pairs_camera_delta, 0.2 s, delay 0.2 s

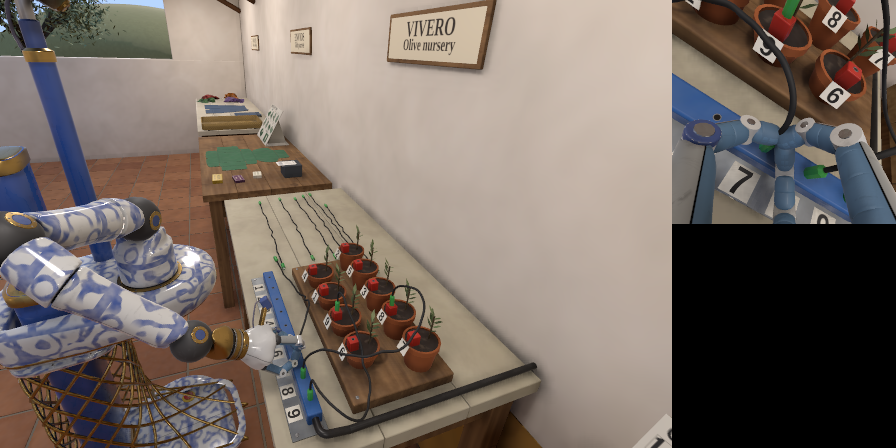R -82 286 796, 73 28 62, 49 42 -77, 0, tips 0 -11 132, 2 0 131, -7 5 131. Base. Camera 680, 3 -89 -45

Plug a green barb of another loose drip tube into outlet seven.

position x=-3 y=+0 z=-2 rotation rx=-0.2 ry=-0.1 rz=+0.3 grip=+29 thumb thumb_x=+0 thumb_y=-12 thumb_z=+2 index index_x=+19 index_y=+12 index_z=+1 middle middle_x=-14 middle_y=+7 middle_z=+2 | base forward=+0 left=+0 turn_left=+0.0
